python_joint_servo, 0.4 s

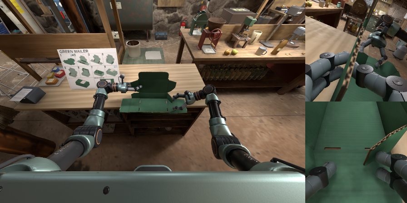R joints 25 14 71 68 -95 -1, 557 -157 887, 5 82 -57, 100 0 9, 51, tips 0 -35 145, 12 33 146, -12 34 146. L joints 33 8 60 90 -87 22, 615 79 995, 13 -99 -11, -94 -16 31, 0, tips 0 -5 139, 12 -15 144, -12 -23 145. Torso joints 731. Base. Head 0 53. Camera 124 0 1485, 60 0 -80, 0 -100 0
right.servo_j([0.437, 0.249, 1.246, 1.194, -1.650, -0.019])
right.gripper.move(0.051)
right.move_thumb(0.000, -0.035, 0.145)
right.move_index(0.012, 0.033, 0.146)
right.move_middle(-0.012, 0.034, 0.146)
left.servo_j([0.579, 0.143, 1.049, 1.576, -1.517, 0.384])
left.gripper.move(0.000)
left.move_thumb(0.000, -0.005, 0.139)
left.move_index(0.012, -0.015, 0.144)
left.move_middle(-0.012, -0.023, 0.145)
torso.move(0.731)
base.move(0.000, 0.000, 0.000)
head.move(0.000, 0.926)

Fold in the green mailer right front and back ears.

right.servo_j([0.442, 0.243, 1.240, 1.188, -1.651, -0.019])
left.servo_j([0.579, 0.139, 1.014, 1.560, -1.523, 0.382])
left.move_thumb(0.000, -0.023, 0.126)
left.move_index(0.012, 0.003, 0.137)
left.move_middle(-0.012, -0.002, 0.138)
torso.move(0.730)
